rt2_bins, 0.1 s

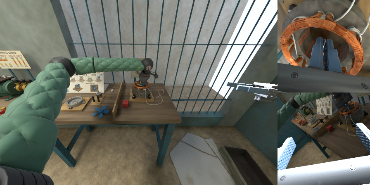R 603 -254 303, 20 98 -7, 93 -21 -29, 110. L 826 213 110, 24 16 -96, -95 22 -20, 5. Camera 136 37 493, 80 26 -54, 31 -95 1

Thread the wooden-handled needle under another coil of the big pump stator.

0 128 128 128 128 128 128 0 129 128 128 128 126 142 254
